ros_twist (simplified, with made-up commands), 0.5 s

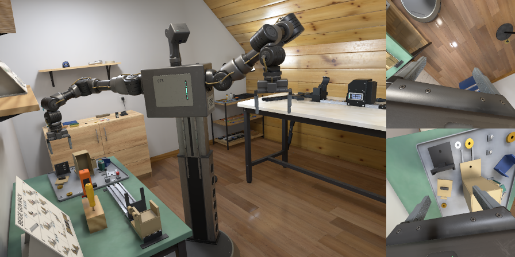R 235 -738 1037, 0 1 -100, -82 58 1, 100. L 353 513 1282, 0 0 -100, 0 100 0, 110. Base. Camera 1433 560 1527, -91 -33 -27, -31 95 -9

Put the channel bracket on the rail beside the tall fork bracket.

right_twist: {linear: {x: -0.034, y: -0.076, z: -0.127}, angular: {x: 0.00, y: 0.00, z: 0.02}}
right_gripper: {position: 0.100}
left_twist: {linear: {x: 0.000, y: -0.001, z: 0.000}, angular: {x: 0.00, y: 0.00, z: 0.00}}
left_gripper: {position: 0.110}
cmd_vel: {linear: {x: 0.000, y: 0.000}, angular: {z: 0.000}}
